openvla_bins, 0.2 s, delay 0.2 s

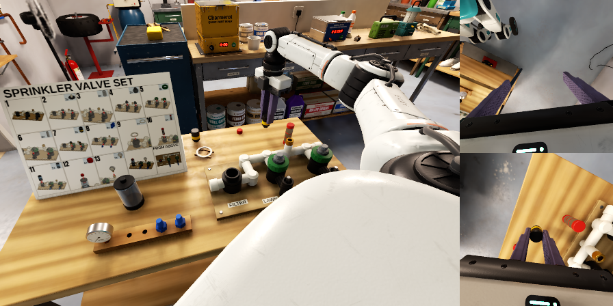R 136 -130 761, 0 74 68, 49 59 -64, 28. L -494 274 -82, 0 74 67, -64 51 -57, 128. Base. Head -50 42. Camera 487, 0 -74 -67

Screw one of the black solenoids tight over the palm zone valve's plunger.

139 134 93 127 102 105 0 128 128 128 128 128 128 255 128 128 128 128 128
